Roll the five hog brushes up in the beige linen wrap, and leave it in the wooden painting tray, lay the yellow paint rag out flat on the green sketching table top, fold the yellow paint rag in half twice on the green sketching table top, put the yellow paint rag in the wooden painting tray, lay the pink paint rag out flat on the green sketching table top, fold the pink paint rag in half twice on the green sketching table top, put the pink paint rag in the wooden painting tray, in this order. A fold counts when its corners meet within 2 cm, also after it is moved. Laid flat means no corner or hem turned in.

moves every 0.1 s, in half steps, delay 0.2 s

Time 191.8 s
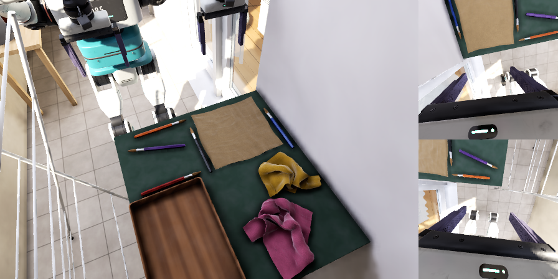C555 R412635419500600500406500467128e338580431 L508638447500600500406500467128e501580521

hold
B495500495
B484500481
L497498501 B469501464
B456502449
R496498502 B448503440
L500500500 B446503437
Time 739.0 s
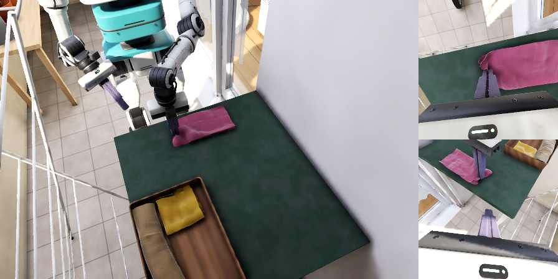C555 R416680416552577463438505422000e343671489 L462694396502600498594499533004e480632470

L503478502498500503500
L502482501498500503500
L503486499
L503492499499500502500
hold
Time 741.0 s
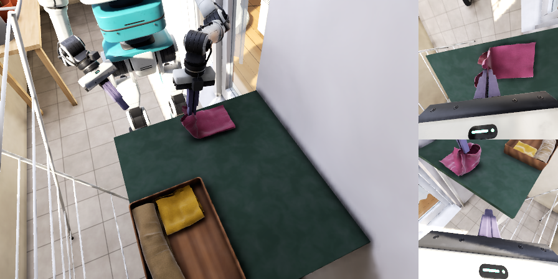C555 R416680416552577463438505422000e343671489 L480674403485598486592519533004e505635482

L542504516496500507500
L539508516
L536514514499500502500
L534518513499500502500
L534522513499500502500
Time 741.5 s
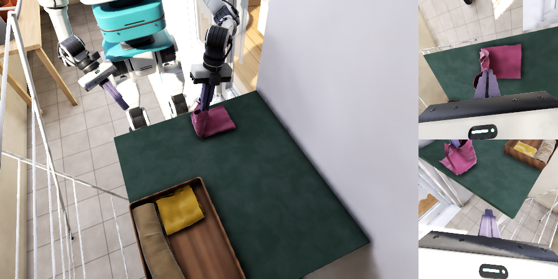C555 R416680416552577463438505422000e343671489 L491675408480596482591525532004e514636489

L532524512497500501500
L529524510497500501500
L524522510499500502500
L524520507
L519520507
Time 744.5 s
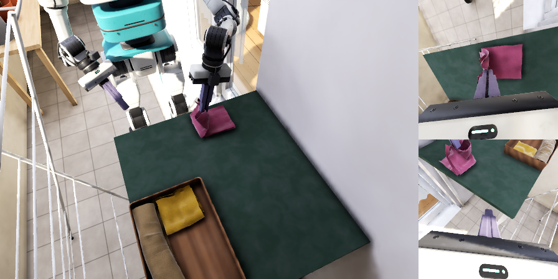C555 R416680416552577463438505422000e343671489 L490675407480596481591525532004e514636489

L519518507499500502500
L518518508
L518518508499500502500
L518518506
L518518506
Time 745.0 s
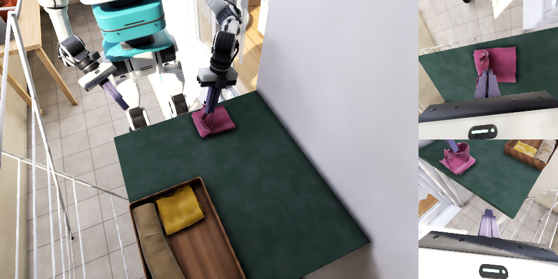C555 R416680416552577463438505422000e343671489 L495681410479596480591526532004e516638494

L518516506
L518516506
L516516507
L515514506
L511510504
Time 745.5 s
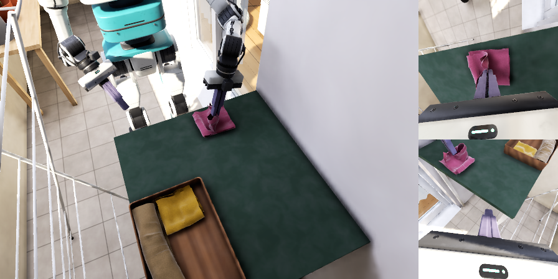C555 R416680416552577463438505422000e343671489 L500685411478596480591527532004e518640497

L506506501
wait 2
L500500500
L502500501
L505504503499500502500
L510508503500500504500
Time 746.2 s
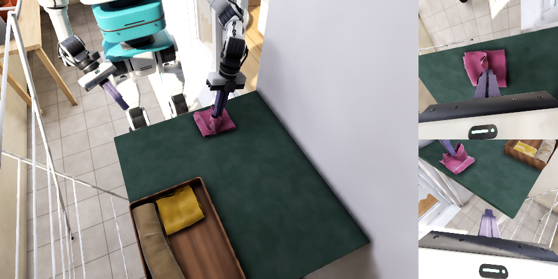C555 R416680416552577463438505422000e343671489 L502687412478596480591527532004e519640498

L511510504500500504500
L512508503498500503505
L508504502
L503502502499502502510
L502500501
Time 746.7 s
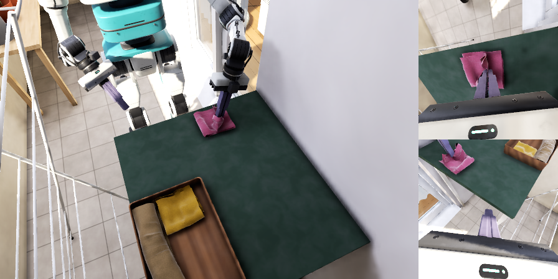C555 R416680416552577463438505422000e343671489 L505689413476595479590530532004e519641500

L503500499500500500506
L503500499
L502500501
L505500503502500497500
L510500503505498491503
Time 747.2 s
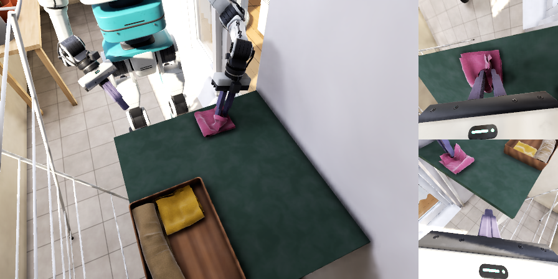C555 R416680416552577463438505422000e343671489 L506689413475595479590531531020e520641501

L512500503506498490500
L513502505505498491500
L513502505505500491500
L513502505505500491500
L514500504505500491500
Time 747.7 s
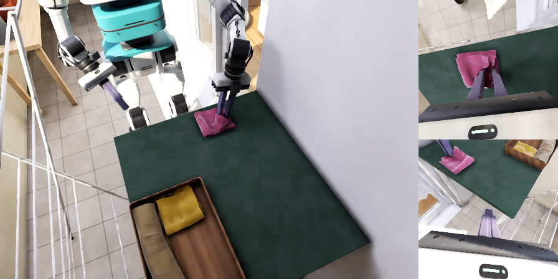C555 R416680416552577463438505422000e343671489 L508690414481597482591524533023e520639499

L516502505505498491500
L515502506505498491500
L515502506505500491500
L514502504505500491500
L514502504504500493500
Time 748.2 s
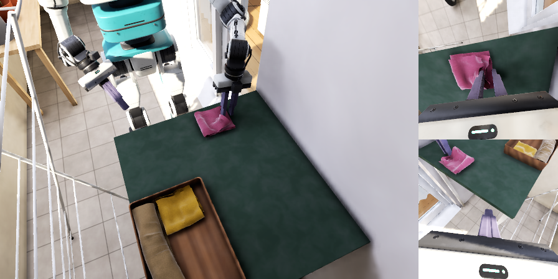C555 R416680416552577463438505422000e343671489 L512690415490599487593514535023e520638498

L511500504504500493500
L510500503505498491500
L503496502501498494500
L502488501500500496497
L503482502499500497500
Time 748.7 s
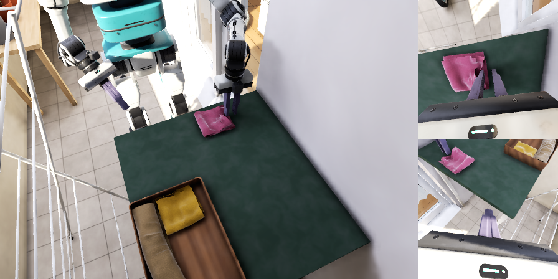C555 R416680416552577463438505422000e343671489 L516690417497600491593506536023e520636496

L500478500499500497493
L497472498498498499500
L489468496498494499493
L483468497498492499500
L480474495497494501500e505488496
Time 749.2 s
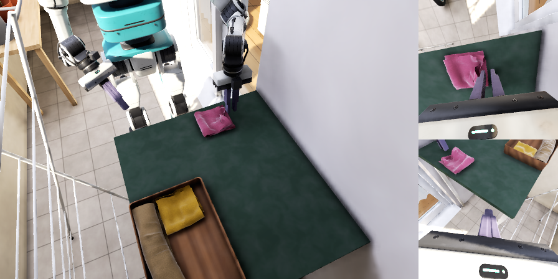C555 R416680416552577463438505422000e343671489 L516685417500600491593504536016e521635496

L489484496
hold
hold
L477506496503498499497
L454510491504496498500
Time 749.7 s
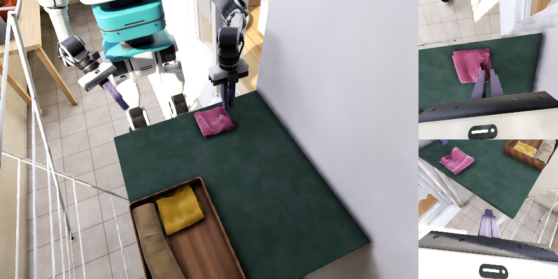C555 R416680416552577463438505422000e343671489 L512679416501599489591504540013e522633495

L441512486504496498500
L437512484503496499491
L439512485503496499500
L445512486503496499500
L452512488503498499500
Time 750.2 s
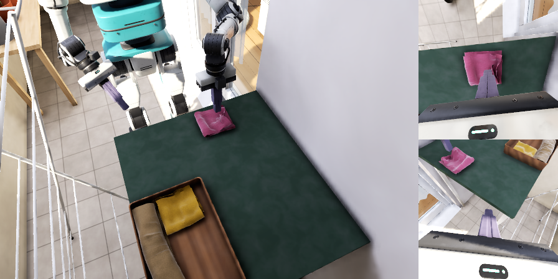C555 R416680416552577463438505422000e343671489 L502682413502600492590502543000e515634489

L456512488503500502500
L461514491503500502500
L466514491
L472514493502500501500
L481514496
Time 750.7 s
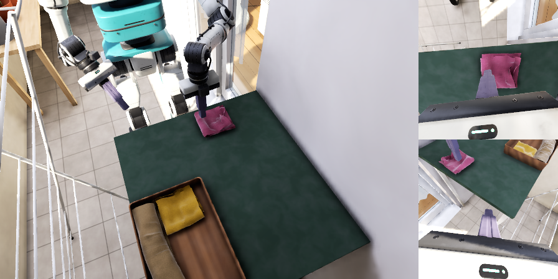C555 R416680416552577463438505422000e343671489 L488686410502600495589500545000e507635483

L491514499502500501500
L499516502
L502514501
L503512502
L505508503
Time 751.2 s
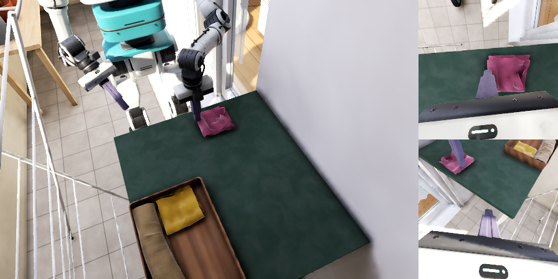C555 R416680416552577463438505422000e343671489 L483689409501600497589500545000e504636482

L509504505
L511502504
L511502504
L509502505
L507502504
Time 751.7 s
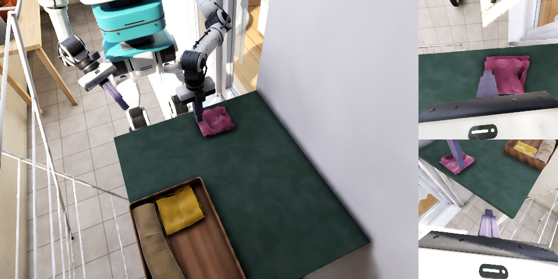C555 R416680416552577463438505422000e343671489 L485691410501600497589500545000e505637483

L507502504
L507500504
L509500505
L509500505
L510500506
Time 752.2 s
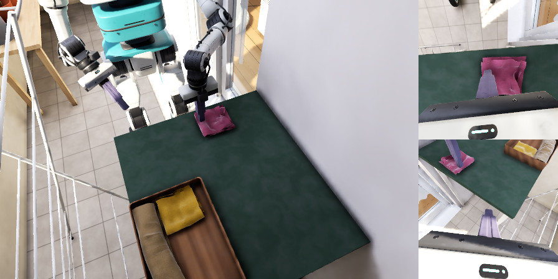C555 R416680416552577463438505422000e343671489 L487692411501600497589500545000e507637484

L513500505
L515500506
L515500509
L515498509
L515498509
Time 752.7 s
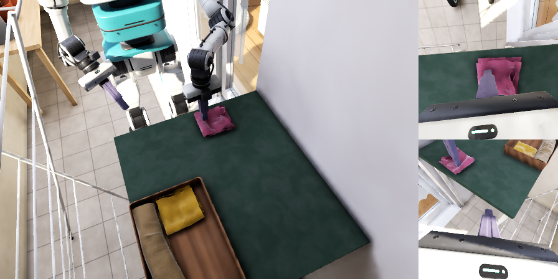C555 R416680416552577463438505422000e343671489 L490692412501600497589500545000e509637486

L514494511500498500500
L513488510
L511480509498498499500
L511476509498496499500
L509476508
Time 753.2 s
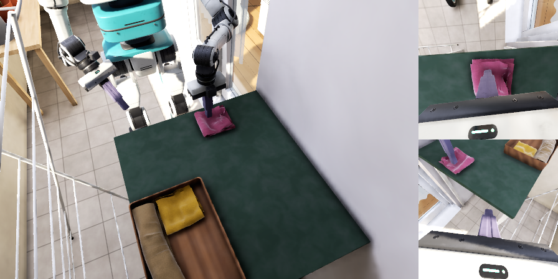C555 R416680416552577463438505422000e343671489 L494690415501600496589501546000e512637489

L508480507500498500500
L504488505
L502496501
hold
hold
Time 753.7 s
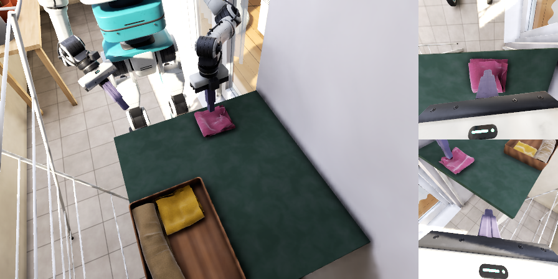C555 R416680416552577463438505422000e343671489 L497685417502600496588501548000e515636490

L502510508500504500500
L505518519502506501500
L506522522504508500500
L506520517506508501500
L505518512503506502500
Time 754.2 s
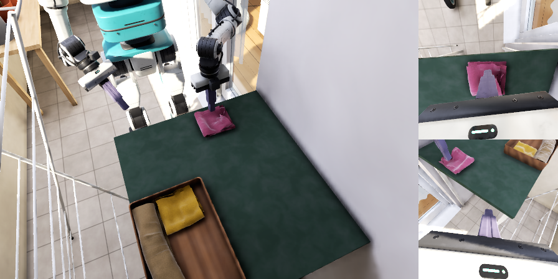C555 R416680416552577463438505422000e343671489 L497687420501600496589500545000e516637492

L503516507
L501514503
L502512501
L502510501
L503506502
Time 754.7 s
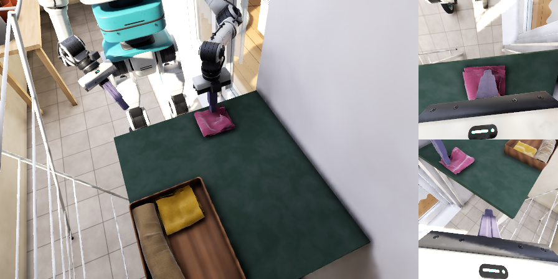C555 R416680416552577463438505422000e343671489 L498692422500600499591500542000e516639494

L503502502
L505500503
L509500505
L510500506
L511500504
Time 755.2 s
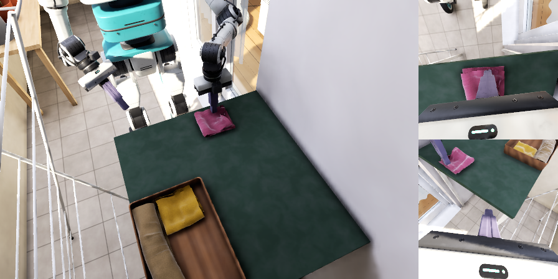C555 R416680416552577463438505422000e343671489 L499693423500600498591500542000e517639495

L511500504
L513500505
L513500505
L511500504
L510500503
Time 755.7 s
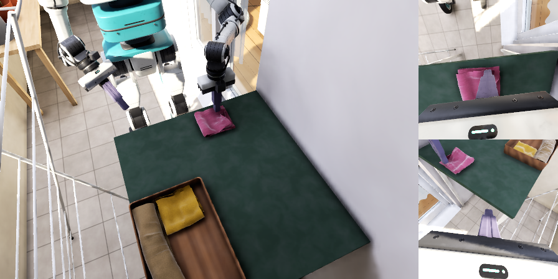C555 R416680416552577463438505422000e343671489 L503693424500600498591500542000e518639497

L507500504
L505502503
hold
L502502501
hold
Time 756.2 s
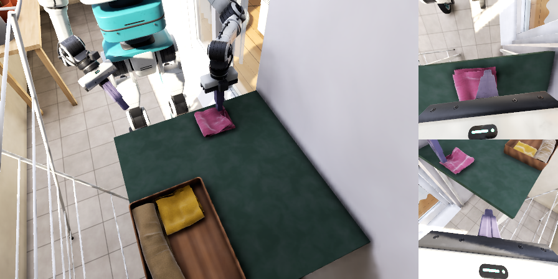C555 R416680416552577463438505422000e343671489 L505693425500600498591500542000e520639498

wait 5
L499494497
L498486496
L494480494
L492476490
L488474481498496499500
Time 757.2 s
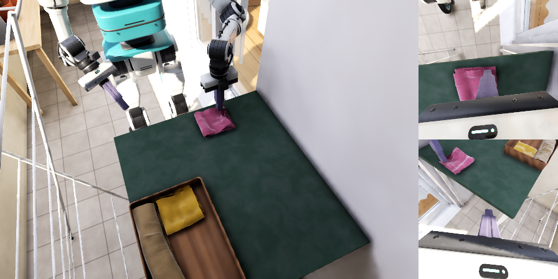C555 R416680416552577463438505422000e343671489 L505691425500600498591500542000e520638498

L484474476497492498500
L482476475497490498500
L485480475496492500500
L491488483
L497496493498498499500
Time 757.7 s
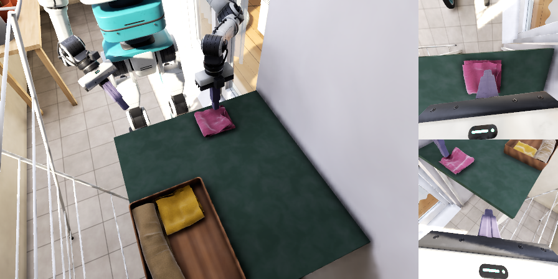C555 R416680416552577463438505422000e343671489 L501685419502600496588500547000e517636493

hold
hold
L505504512502506501510
L507510523503510502515
L511514528503512502500
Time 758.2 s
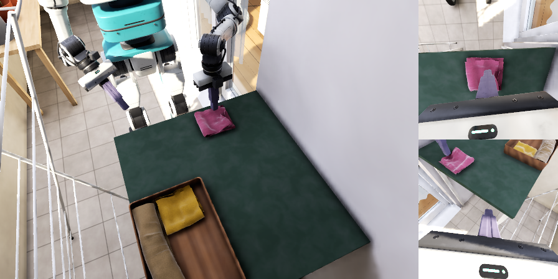C555 R416680416552577463438505422000e343671489 L500684418502600495588501548000e516635491

L512514530504512500522e523494523
L510514527504512500500e523492520
L508514518503512502500
L503518514
L502518508
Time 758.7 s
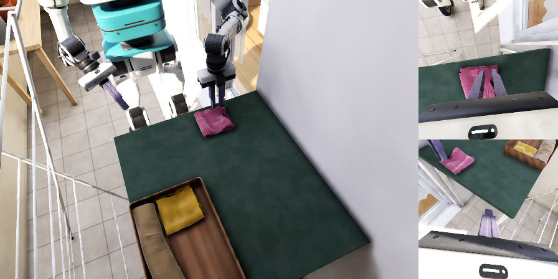C555 R416680416552577463438505422000e343671489 L503687425501600498593500537022e521635497

L501518503
L501520503
L501516503
L502510501500500500497
L503504499
